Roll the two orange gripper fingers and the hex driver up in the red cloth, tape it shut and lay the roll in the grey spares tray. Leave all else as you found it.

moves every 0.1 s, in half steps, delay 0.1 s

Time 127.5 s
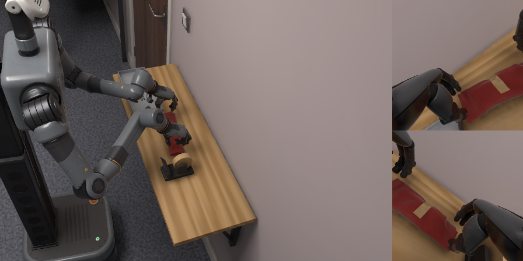C548 R501836532500600500596500529042t517518623i526576625m506576625r487540567e428800449 L488835580500600501409501459041t517482624i526425624m506425624r487460567e383810598

hold
hold
R498514499 L503514503
R498528499e497500497 L504528506e495498509
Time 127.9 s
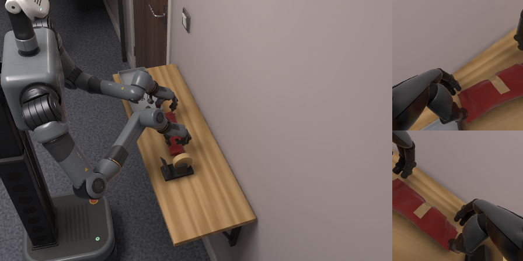C548 R501836532500600500596500529042t517518623i526576625m506576625r487540567e428800449 L488835579500600501409500458042t517482624i526424625m506424625r487460567e383810597

R498536499 L501536504e493498508
R500532500 L499534502
R498528499 L499530502
R498524499 L499524502
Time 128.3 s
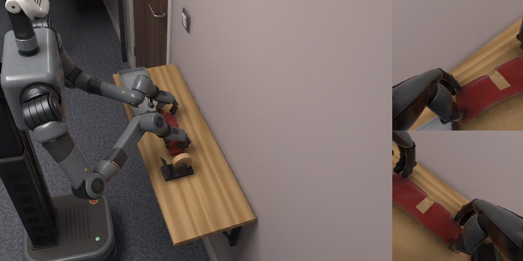C548 R500844532500600500596500529042t517518623i526576625m506576625r487540567e427800449 L488843580499600501409500458042t517482624i526424625m506424625r487460567e382809598

R500522500 L500520500
R500518500 L500516500
L500510500
R499506497
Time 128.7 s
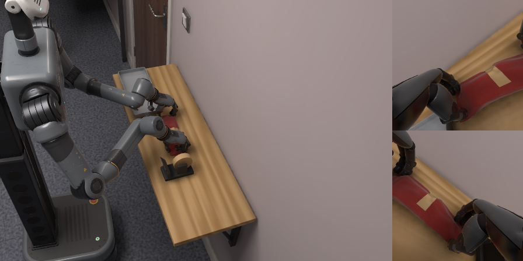C548 R500847532500600500596500529042t517518623i526575624m506576624r487540567e426801449 L488846580500600501409500458042t517482624i526424624m506424625r487460567e381810598

Lt500500499
hold
Rt500503500i500498500m500498500 Lt500496500i500502501m500503500
Rt500505500i500496500m500496500 L500504500i500504500m500505500
R500506500 Lt500496500i500505500m500506500
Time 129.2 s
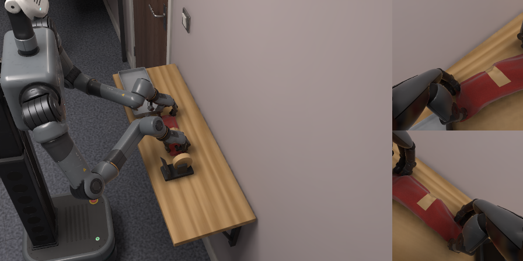C548 R500847532501600501596499529040t517519623i526575624m506576624r487540567e426801449 L488846580500600501409501458039t517480624i526424625m506426625r487460567e381810598

Rt500504500i500496500m500496500 Lt500496500i499506500m500506500
Rt500503500i500496500m500496500 L500506500t500496500m500506500
Rt500503500i500496500 Lt500496500i499505500m500506500
Rt500503500i500496500m500496500 Lt500496500i499506500m500506500
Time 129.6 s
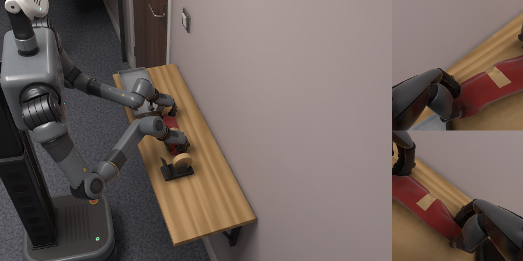C548 R500847532501600501596499529031t517523623i526571624m506571624r487540567e426801449 L489846580501600501409501458028t517476624i526429625m506433625r487460567e381810598

Rt500503500i500496500m500496500 L498506499t500496500i499506500m500506500
Rt500503500i500496500 Lt500496500i499507500m500506500
Rt500504500i500496500m500496501 Lt500496500i499507500m500506500
R499504497i500496500 Lt500495500i499507500m500506500
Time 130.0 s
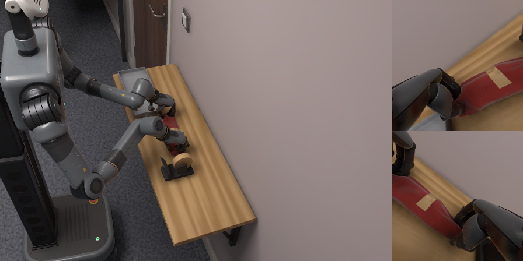C548 R500847532501600501596499529024t517527623i525568625m506566624r487540567e426801449 L489846580501600501409501458017t517472624i525435625m506441625r487460567e381810598

Rt500504500i500495500m500496500 L498504499t500495500i499508499m500506499
Rt500504500i500495500m500495500 Lt499495500i499508499m500506499
R500506500t500504500i500495500m500495500 Lt499495500i499508499m500506500
Rt500504500i500495500m500496500 L499506502t500494500i499506500m500505500
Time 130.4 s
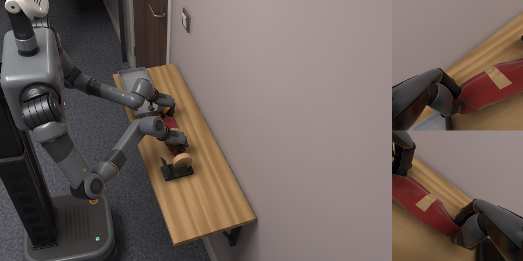C548 R500847532500600501596499529014t517531623i525563625m506561624r487540567e426801449 L489846580500600501409501458005t517467624i524443625m506448625r487460567e381810598

Rt500504500i499495500m500495500 Lt500493500i499507500m500504500
R499506497t500504500i499494500m500495500 Lt500492499i499507498
Rt500505500i499494500m500495500 L497506501t501490497m500505498r500500499
Rt500505500i499493499m500495500 Lt502481494i499510497m500509495r500500497
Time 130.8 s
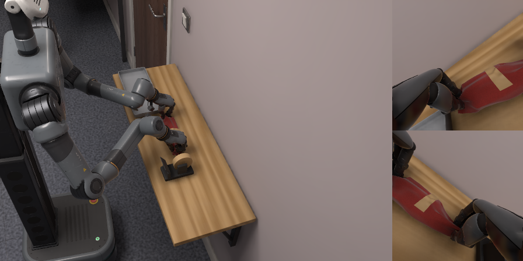C548 R500847532500600501596499529006t517534624i524558625m506555625r487540567e426801449 L489846580500600501409501458000t517465625i524448625m506450626r487460567e381810598

R499506497t500506499m500495500 Lt503473490i499513495m500512493
Rt500503499i500498499m500494500 Lt503472489m500512493r500500497
Rt500504499i500497499m500496499 Lr500500497
Rt501512496i499492497m500496497r500500499 Lr500500497
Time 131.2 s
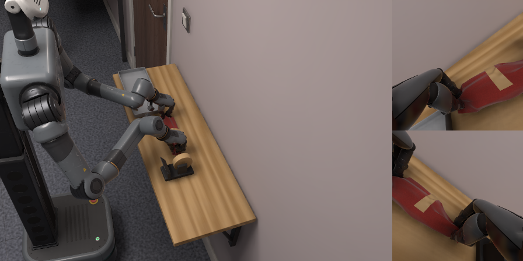C548 R500847532500600501596499529004t517534625i524556625m506552626r487540567e426801449 L488846580500600501409501458000t517464625i524448625m506451625r487460563e381810598

Rt502520493i499489496m500493495r500500497 Lr500500497
Rt502525490i499486495m500490494 Lr500500497
R501504498t502524491r500500497
Rr500500497 Lr500499497
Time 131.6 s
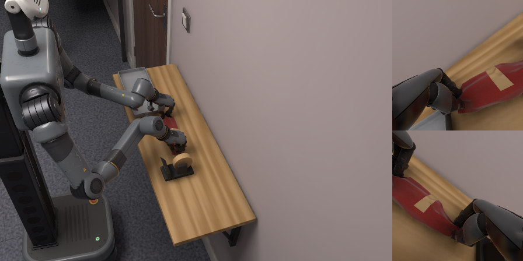C548 R500847532500600501596500529000t517536624i524554625m506552624r487541564e426801449 L488846580500600501409501458000t517464625i524448625m506451625r487460560e381810598

R501506498r500500497
Rr500500497
Rr500500497 Lr500499499
hold
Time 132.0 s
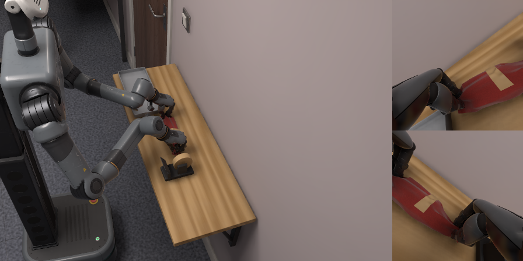C548 R500847532500600501596500529000t517536624i524554625m506552624r487541560e426801449 L488846580500600501409501458000t517464625i524448625m506451625r487459557e381810598

Rr500501498 Lr500499499
Rr500501498
L500506500r500499500
R500506500r500501499
hold
hold
Rr500501500
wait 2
L500504500
R501504498
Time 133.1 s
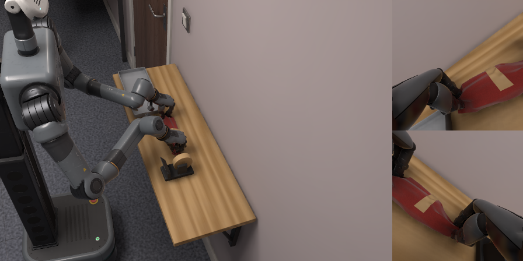C548 R500847532500600501596500529000t517536624i524554625m506552624r486543557e426801449 L488846580500600501409501458000t517464625i524448625m506451625r486457556e381810598

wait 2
R500488500t502522492i499489495m500491495 L500488500t503475491i499513495m500511494
R500470500t502520493i499490496m500492496 L501470498t502477492i499512496m500510495
R499458502t502519493 L503458499t502478492m500509495
R499456502t502518494m500493496 L501454498t502478493i499511496
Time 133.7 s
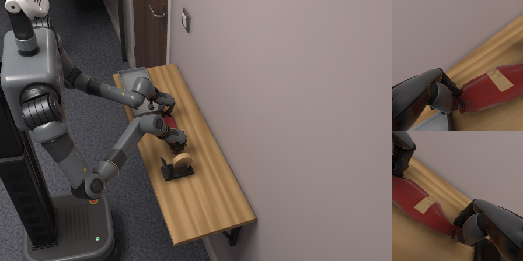C548 R500844532500600500596500529000t517536624i524554625m506552625r486543557e427800449 L488843580500600501409500458000t517465625i524448625m506451625r486457556e381810598

R499454502t502517494i499491496 L501454498t502479493i499510496
R499454502 L501454496
R499456502i499491497 L501454496
R500456500m500493497 L501456498t502479493m500508496
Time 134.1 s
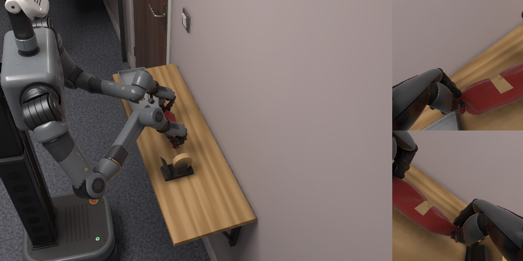C548 R500835532500600501596500529001t517536624i524554625m506552625r486543557e429799449 L489834579500600501409500458000t517465625i524449625m506452625r486457556e384809597

R500458500t501516495 L501458498
R499462502 L499462497i499509497
R499476502 L501476498
hold
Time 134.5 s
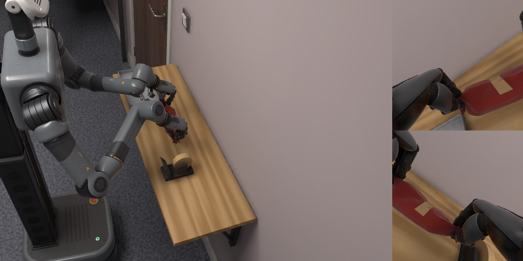C548 R500827533500600500596500529001t517536624i524554625m506552625r486543557e431798450 L489826579500600501409500458000t517465625i524449625m506452625r486457556e387809596

R500500500 L500500500t502480493
hold
R497500503 L497500503
R485500522 L485500522500498500500
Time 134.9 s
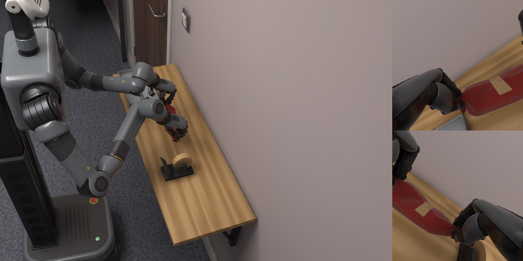C548 R500825533500600500596500529001t517536624i524554625m506552625r486543557e431798450 L489824579500600501409500458000t517465625i524449625m506452625r486457556e388808596

R475500544500498500500 L472498543e468502524
R465500562 L461498560498498499500e454502532
R460498570498498499500 L454500568498498499500
R458498574500496500500e513506547 L453500572500496500500
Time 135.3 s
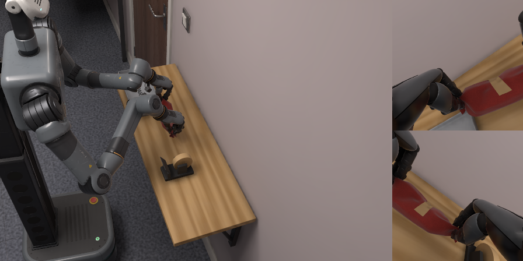C548 R496825541500600500595500530001t517536624i524554625m506552625r486543557e432799455 L484824586500600501410500457000t517465625i524449625m506452625r486457556e381809601

R459500572500496500500e512504549 L453498570
R460500570500496500500e507504551 L454498568502496501500
R459498572e504504555 L453498570
R458500574500496500500e503502556 L453498572499496502500
